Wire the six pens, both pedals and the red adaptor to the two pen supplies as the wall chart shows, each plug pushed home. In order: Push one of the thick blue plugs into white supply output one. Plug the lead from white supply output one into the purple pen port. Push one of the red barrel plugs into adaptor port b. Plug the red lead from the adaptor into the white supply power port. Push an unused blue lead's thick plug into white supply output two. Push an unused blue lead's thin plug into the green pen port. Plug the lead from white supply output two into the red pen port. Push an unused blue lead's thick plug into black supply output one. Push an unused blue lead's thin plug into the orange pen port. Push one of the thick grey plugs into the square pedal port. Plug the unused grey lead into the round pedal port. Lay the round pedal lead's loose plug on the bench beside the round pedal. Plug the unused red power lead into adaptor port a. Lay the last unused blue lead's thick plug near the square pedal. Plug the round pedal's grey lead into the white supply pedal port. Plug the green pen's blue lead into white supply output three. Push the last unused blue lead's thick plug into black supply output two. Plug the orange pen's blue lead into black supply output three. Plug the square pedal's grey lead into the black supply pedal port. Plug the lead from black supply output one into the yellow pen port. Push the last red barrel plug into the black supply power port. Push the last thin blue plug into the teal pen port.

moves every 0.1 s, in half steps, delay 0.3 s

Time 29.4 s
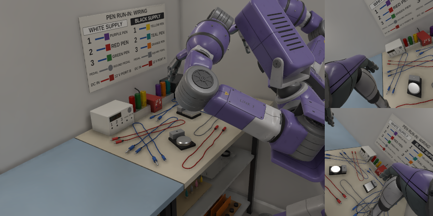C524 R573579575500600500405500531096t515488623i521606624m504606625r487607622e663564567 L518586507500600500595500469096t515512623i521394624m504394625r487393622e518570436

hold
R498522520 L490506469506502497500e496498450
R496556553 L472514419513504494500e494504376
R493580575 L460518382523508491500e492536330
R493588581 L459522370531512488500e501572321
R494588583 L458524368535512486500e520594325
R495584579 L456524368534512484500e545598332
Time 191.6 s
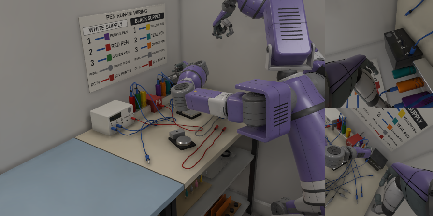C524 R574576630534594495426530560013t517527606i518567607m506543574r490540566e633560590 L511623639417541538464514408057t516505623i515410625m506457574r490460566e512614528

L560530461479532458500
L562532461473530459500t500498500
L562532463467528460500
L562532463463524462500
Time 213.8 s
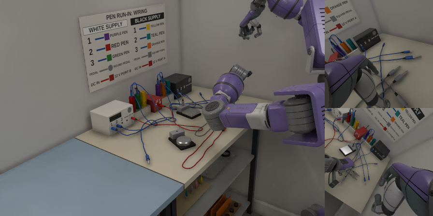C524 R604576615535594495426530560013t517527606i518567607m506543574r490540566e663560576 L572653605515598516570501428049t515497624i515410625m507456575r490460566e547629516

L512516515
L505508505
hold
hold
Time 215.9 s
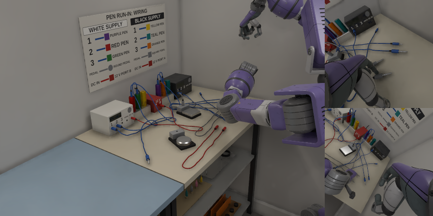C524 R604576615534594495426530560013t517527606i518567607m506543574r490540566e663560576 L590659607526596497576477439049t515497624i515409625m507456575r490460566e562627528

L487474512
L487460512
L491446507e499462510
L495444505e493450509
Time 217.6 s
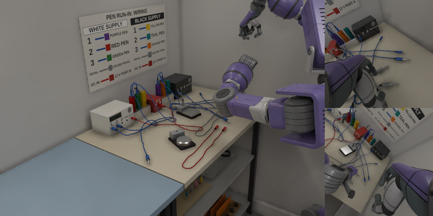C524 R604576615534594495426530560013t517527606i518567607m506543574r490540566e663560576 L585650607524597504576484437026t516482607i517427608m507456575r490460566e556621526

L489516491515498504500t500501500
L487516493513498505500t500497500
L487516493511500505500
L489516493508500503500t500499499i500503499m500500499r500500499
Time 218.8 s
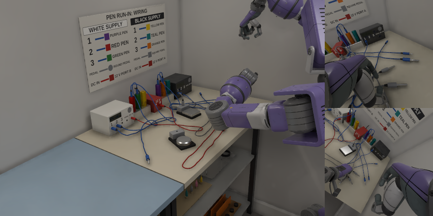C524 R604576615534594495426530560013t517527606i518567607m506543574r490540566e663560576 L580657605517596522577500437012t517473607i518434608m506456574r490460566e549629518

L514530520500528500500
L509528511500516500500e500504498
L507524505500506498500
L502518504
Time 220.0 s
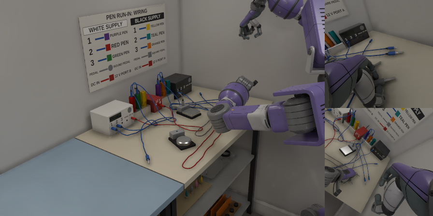C524 R604576615534594495426530560013t517527606i518567607m506543574r490540566e663560576 L585667611522596517561500421012t517472606i518434608m506456574r490460566e551632518

Li501505500
Li501505500
Lt500498500i500505500
Lt500498500i500503500
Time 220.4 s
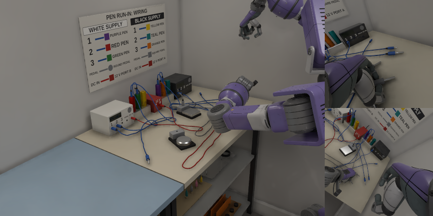C524 R604576615534594495426530560013t517527606i518567607m506543574r490540566e663560576 L585667611522596517561500421006t517468606i518438608m506457574r490460566e551632518

Lt500498499i500504498
Lt501489494i502511493m501500497r500500497
Lt503482489i504518488
Lm500500497r500500497
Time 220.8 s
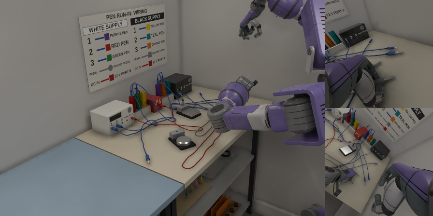C524 R604576615534594495426530560013t517527606i518567607m506543574r490540566e663560576 L585667611522596517561500421003t517467606i518441608m506457574r490460566e551632518

Lt502486493i503514492m500500497r500500497
Lt501491497i502510496m500500497r500500497
Lt501492497i502509496m500500497r500500497
Lm500500497r500500497
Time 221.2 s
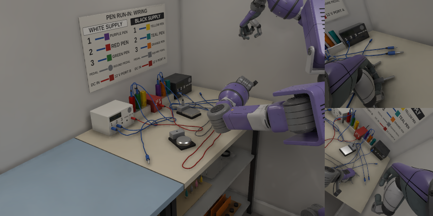C524 R604576615534594495426530560013t517527606i518567607m506543574r490540566e663560576 L585667611522596516561500421000t518465604i519443607m506457571r490460563e551632518

L500502500m500500497
Lm500500497r500499497
Lm500500497
L500500500m500499498
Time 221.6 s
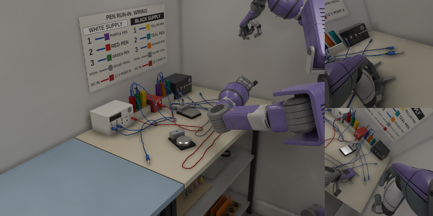C524 R604576615534594495426530560013t517527606i518567607m506543574r490540566e663560576 L585667611522596517561500421001t518465606i520443608m506456567r490460559e551632518

L500490500t501490495i501511494r500498499
L500476500t501488494i501513493m500499499
L500460500t501491496i501510495m500499499
L496450496498502502500
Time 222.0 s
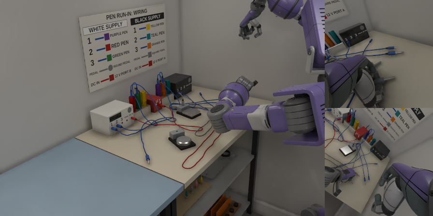C524 R604576615534594495426530560013t517527606i518567607m506543574r490540566e663560576 L585667611522596516561500421001t518465606i520443608m506456563r490459556e551632518

L474442483495504505500
L450438468489506509500
L432442454485508512500t502490495i500511493e459452477
L424450449484510516500t502488494i501513492e456452469
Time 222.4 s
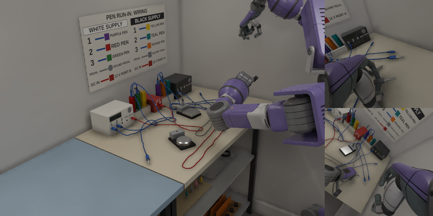C524 R604576615534594495426530560013t517527606i518567607m506543574r490540566e663560576 L584659610521596515560499420002t517465606i521443608m506455563r490457556e549627518

L417452445480512518500t502486492i502515490e458454465
L417456441478512523500t503484491i504516489e464456468
L419458441479514527500t502486493i503514491e466458464
L422462439479514531500t502484492i503516490e467462460
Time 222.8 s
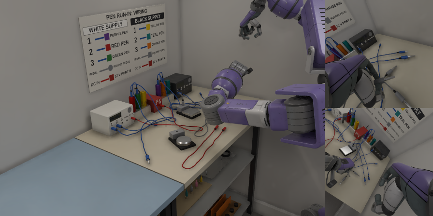C524 R604576615534594495426530560013t517527606i518567607m506543574r490540566e663560576 L569647600512599505556497417001t518465606i518443608m506455562r490457556e540618512

L424466434480516535500t502485492i503515490e469464457
L425472430480516539500t502484491i503516489e471468455
L431478426483514542500t502485492i503515490e470476447
L441488424485514544500t502489495i502512493e471482443
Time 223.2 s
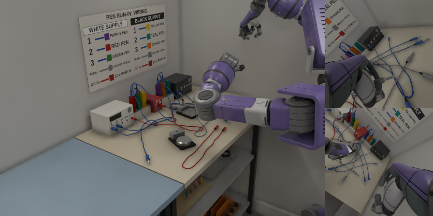C524 R604576615534594495426530560013t517527606i518567607m506543574r490540566e663560576 L552639587492599490548495413001t518465605i519443608m506455562r490457556e534610504

L447492424487512546500t502487493i503514491
L451498425489510546500t502484492i503516490
L453500425489510548500t502482490i504518488
L455504427489510548500t503480489i505519486
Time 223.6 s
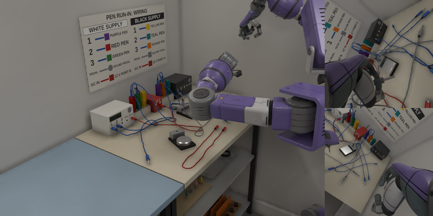C524 R604576615534594495426530560013t517527606i518567607m506543574r490540566e663560576 L537634571461590482539498408001t518465605i518443608m506455562r490457556e527606492

L453506425491508547500
L449510425491506547500e485502427
L441514424493506547500t503481489
L436516435493506545500
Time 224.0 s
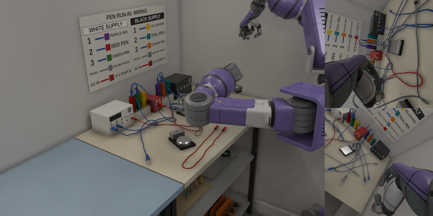C524 R604576615534594495426530560013t517527606i518567607m506543574r490540566e663560576 L526634555432571480532504405001t518465605i519443608m506455562r490457556e523606478

L433524460494504537500
L438530485495502529500t502485492i503516489
L456534499t502489495i503512493m500500499r499499499
L476532503t501492497i502509495
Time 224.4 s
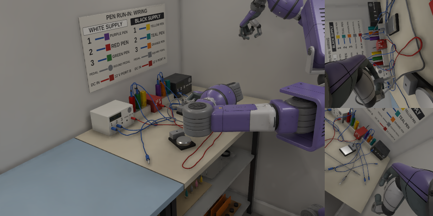C524 R604576615534594495426530560013t517527606i518567607m506543574r490540566e663560576 L513636540412544481526509404001t518465605i519443607m506455562r490457556e522609462

L490520503
hold
Li501510494m500500501r500501501
hold
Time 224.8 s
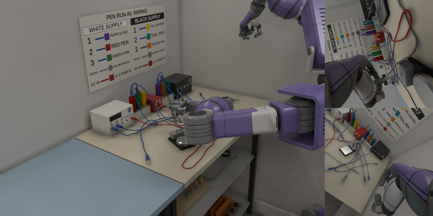C524 R604576615534594495426530560013t517527606i518567607m506543574r490540566e663560576 L505642540408535480524510403002t518466606i519443608m506455562r489456555e522612460

hold
hold
L500502500498500500500
L500504502496500500500
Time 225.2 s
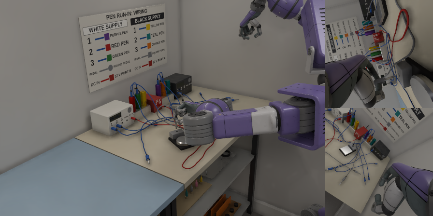C524 R604576615534594495426530560013t517527606i518567607m506543574r490540566e663560576 L504642540408535481524510403002t518466606i518443608m506455562r489457556e522612460

L502506502494500499500
L502506502
L500506500498500498500
L500510500
L500510500e500496504
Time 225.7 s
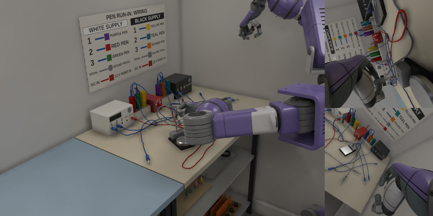C524 R604576615535594495426530560013t517527606i518567607m506543574r490540566e663560576 L505643540409535480524507403002t518466606i518443608m506455562r489457556e522612461

L500510500
L500508500
L500510500
L500506500
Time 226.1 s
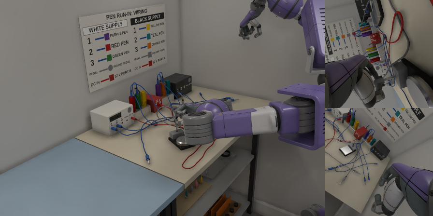C524 R604576615534594495426530560013t517527606i518567607m506543574r490540566e663560576 L505645540409535479524506403002t518466606i518443608m506455562r489457556e522611461

hold
hold
hold
hold
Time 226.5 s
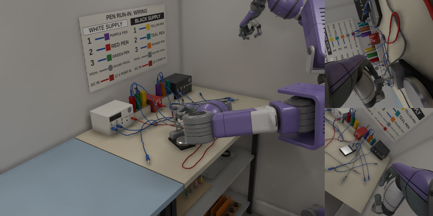C524 R604577615535594495426530560013t517527606i518567607m506543574r490540566e663560576 L505647540409536479524506403002t518466606i518443608m506455562r489457556e522612461

L500502500
L500504500
L500508500
L500510500
L500512500
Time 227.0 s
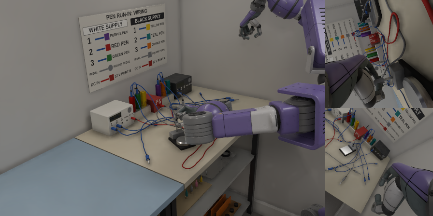C524 R604576615534594495426530560013t517527606i518567607m506543574r490540566e663560576 L505647540409536479524506403002t518466606i518443608m506455562r489457556e522612461

L500512500
L500514500t502489494i503511493
L500514500t502487493i503513491
L500514500t502485492i501515490
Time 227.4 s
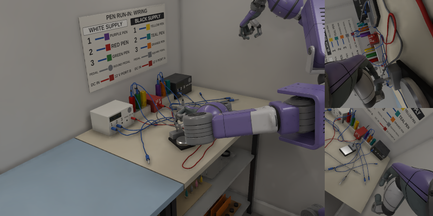C524 R604576615534594495426530560013t517527606i518567607m506543574r490540566e663560576 L505649540409536479524506403002t517466606i518443608m506455562r489457556e522613462

L500518500t502483490i498517488
L500518500t504481489i502518488
L500518500t505480488i503519487
L500520500
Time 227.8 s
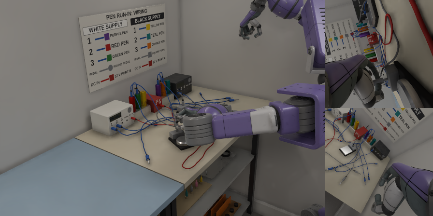C524 R604576615534594495426530560013t517527606i518567607m506543574r490540566e663560576 L505650540409535480524507403001t516465605i520443607m506455563r489457556e522614462

L500522500t506481489i504519488
L500526500
L500524500
L500522500t505479488i504520487
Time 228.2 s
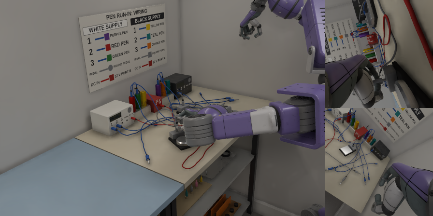C524 R604576615534594496426530560013t517527606i518567607m506543574r490540566e663560576 L505652540409536480524507403001t515465605i519443607m506455563r489457556e523615462

L498520500
hold
hold
hold
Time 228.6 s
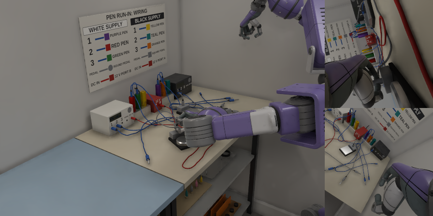C524 R604576615534594496426530560013t517527606i518567607m506543574r490540566e663560576 L505654540409536480524507403001t514465605i519444607m506455563r489457556e523615462

L498508500t506482490i504517489m500500501
L498500500t505491496i501507495m500501505r501502504
L498498502496500500500t503503500i499495500m500502510r501502508
Lt503508502i499490501m500500507r500500507
L500500502t502509502i498490501m500500503r500501506
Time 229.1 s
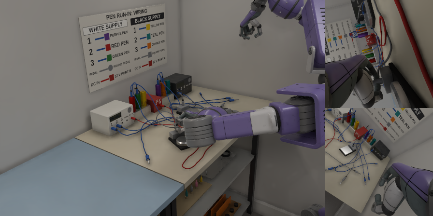C524 R604576615534594495426530560013t517527606i518567607m506543574r490540566e663560576 L505653540409536480524507403001t515465605i519443607m506455564r489458557e523615462

L504500502t502507502i499493501m500500502
L512500501t500502500i500498500m500501503
L521496504t500499499
L529476507503498494500i500501500e498486518
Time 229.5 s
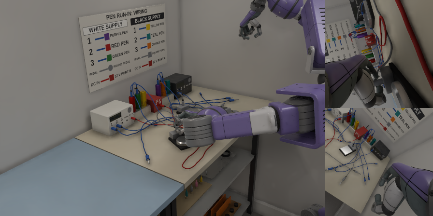C524 R604576615535594495426530560013t517527606i518567607m506543574r490540566e663560576 L505653541409535479524506403015t518474607i517433608m506456571r490460565e523615463

L535452510506496483500
L543436521513492470500
L548436535517488458500
L552454552518486452500
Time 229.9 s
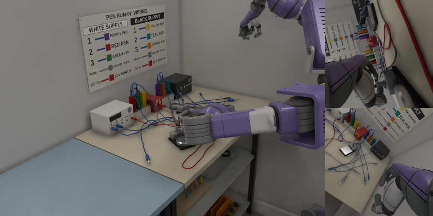C524 R604577615535594495426530560013t517527606i518567607m506543574r490540566e663560576 L511649542411541479526507404013t518473606i517433608m506457574r490460566e522613466

L552474562520486449500
L550490569520486451500e511496563
L548500569522484451500e513500557
L549506571523482453500
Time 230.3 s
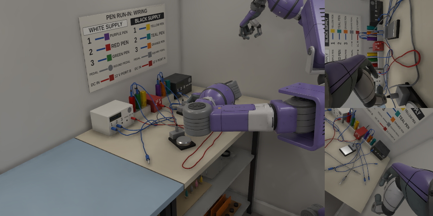C524 R604576615535594495426530560013t517527606i518567607m506543574r490540566e663560576 L522640552431570479537509407013t518473606i517433608m506457574r490460566e523610476

L546512569523482453500
L547514573523480455500
L549514575523476455500
L551516577523472459500e529522557
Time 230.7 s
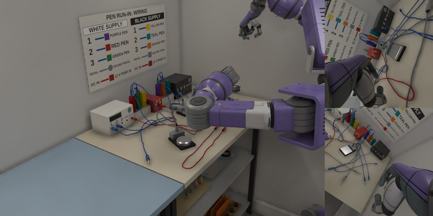C524 R604576615535594495426530560013t517527606i518567607m506543574r490540566e663560576 L533642567462591486551508414013t518473606i517433608m506457574r490460566e526611488

L556520580526470461500e533522559
L561524588528468464500e539528562
L565526593529466468500e548532565
L565528591527468477500
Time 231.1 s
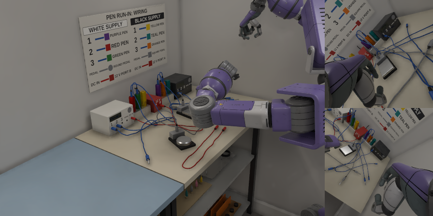C524 R604576615535594496426530560013t517527606i518567607m506543574r490540566e663560576 L545645583493600497569503427013t518473606i517433608m506457574r490460566e532616500

L565528587526470481500
L557528574521476488500
L543522559513484492500
L531524543508492497500
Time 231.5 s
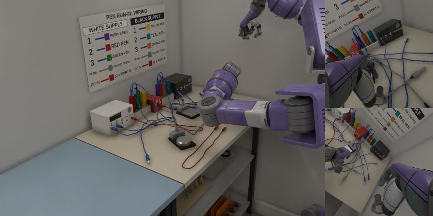C524 R604576615535594495426530560013t517527606i518567607m506543574r490540566e663560576 L559651603511598517584500446013t518473606i517433608m506457574r490460566e544622514

L519522528
L510514515
hold
hold
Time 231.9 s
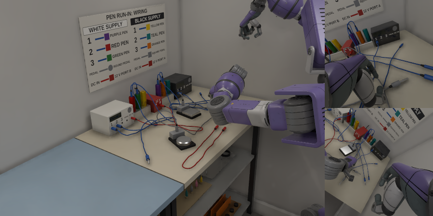C524 R604576615535594495426530560013t517527606i518567607m506543574r490540566e663560576 L567656613513596524588500453013t518473606i517433608m506457574r490460566e552625522

hold
L508516515
L518530530e526500519
L518536532
L511530523
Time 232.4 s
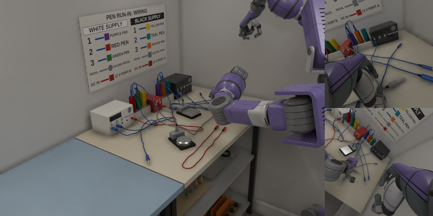C524 R604576615535594495426530560013t517527606i518567607m506543574r490540566e663560576 L567657614513596524588500453013t518473606i517433608m506457574r490460566e554626523

L505526511
L503522506
L502518504
L502512502
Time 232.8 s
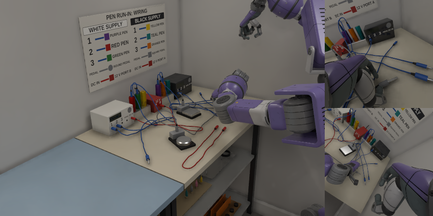C524 R604576615535594495426530560013t517527606i518567607m506543574r490540566e663560576 L570664620513596524588500452013t518473606i517433608m506457574r490460566e559627526

L502506500
hold
L500502500
Lt499500500
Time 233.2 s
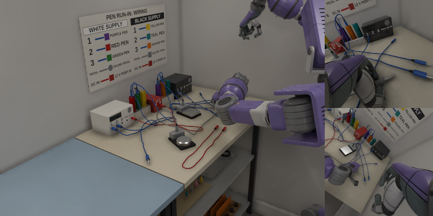C524 R604576615535594495426530560013t517527606i518567607m506543574r490540566e663560576 L571667621513596524588500452013t518473606i517433608m506457574r490460566e560628526

Lt499498500i500503500
Lt500496500i501505500
hold
Lt500497500i501505500
Lt500498500i500505500
Lt500498500i500505500
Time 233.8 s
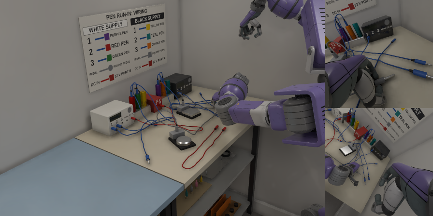C524 R604576615534594495426530560013t517527606i518567607m506543574r490540566e663560576 L571667620513596524588500452009t518470606i518437608m506457574r490460566e560628526

Lt500497500i500505500
L500504500t500498499i501503498
Lt501490495i502510494m500500498r500500498
L500502500t502482490i504516489m500500497r500500497
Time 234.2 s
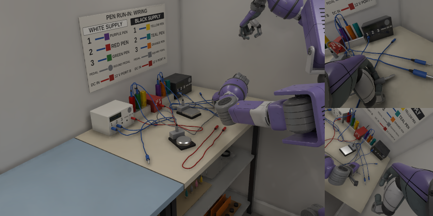C524 R604576615534594495426530560013t517527606i518567607m506543574r490540566e663560576 L570667621513596524588500452004t518468606i518442608m507457574r490460566e560628526

Lt502481489i504518488m500500497
Lt502482490i504518489m500500497r500500497
Lt502486494i503514493m500500497r500500497
Lt501491496i502510495m500500497
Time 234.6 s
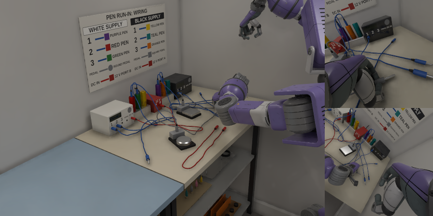C524 R604576615534594495426530560013t517527606i518567607m506543574r490540566e663560576 L570667620513596524588500452000t518466605i519443607m507457572r490460563e560628526

Lt501492497i502509496m500500497r500499497
L500500500t501492496i502510495m500500497
L500490500m500500497r500499497
L500478502m500500497
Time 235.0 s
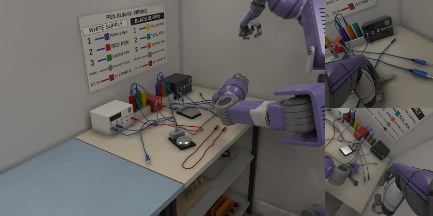C524 R604576615534594495426530560013t517527606i518567607m506543574r490540566e663560576 L571667620513596524588500452000t518465605i519443608m507457568r490460560e560628526

L500460502m500499498r500499498
L498450496500498500500
L475450473498490500500m500499499r500499499
L450456449498478502500
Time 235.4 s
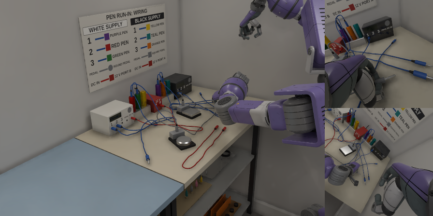C524 R604576615535594495426530560013t517527606i518567607m506543574r490540566e663560576 L570664621513596524588500453001t518466606i519443608m507457564r490459557e559626526

L432464431496466502500t501490495i502511493m500499499r500499500e452486469
L427474424494460503500t501488494i502513492
L429482426494454503500t501486492i503515490
L431484430495452505500t502484491i503517489
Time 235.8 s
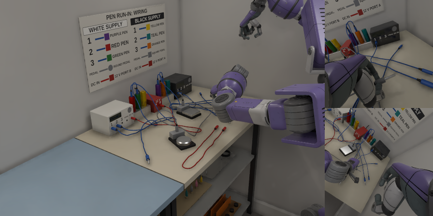C524 R604576615534594495426530560013t517527606i518567607m506543574r490540566e663560576 L564654614509596525593501462001t518466606i519443608m507455563r490457556e552623522

L434488435495450505500t502482489i502518487
L436492439495450505500t502480488i503520486e482484486
L441494442495450505500t502480488e472448483
L437492441497448506500e465422480
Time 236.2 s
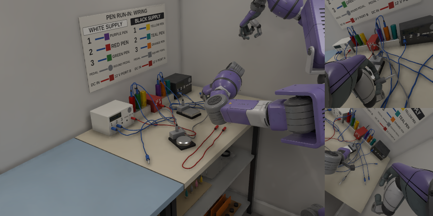C524 R604576615534594495426530560013t517527606i518567607m506543574r490540566e663560576 L549650598499597524600502494001t518466606i519443608m507455562r490457556e547623517

L434494439498450504500e469426479
L430498438500450504500e473436475
L424504436500450502500e477456473
L418510435502452502500e474472465
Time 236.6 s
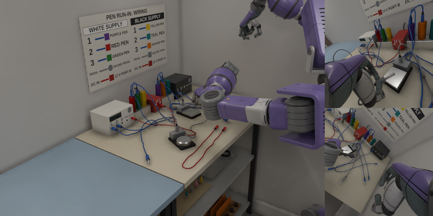C524 R604577615534594495426530560013t517527606i518567607m506543574r490540566e663560576 L536649586488597519595506529001t518465606i519444608m507455562r490457556e540611513

L412516436506456501500t502482489i504518486e474476463
L410522438508460499500t501486492i503515490m500500499r500499499e473478457
L406528440510464497500t500491495i502511493r500499498e472492453
L413538448508472497500t500492496i502510494r500500499e477512460
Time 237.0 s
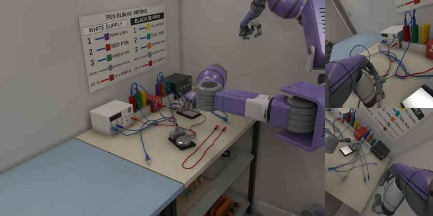C524 R604577615534594495426530560013t517527606i518567607m506543574r490540566e663560576 L520650573480597516580507560001t519465606i519444608m507455562r490457556e535604506

L421542463508480497500e485520472
L439546479506486497500t500488494i502512493m500500501e494520487
L461546494t501486493i503514492r500500501
L477538507t501484491i502516490
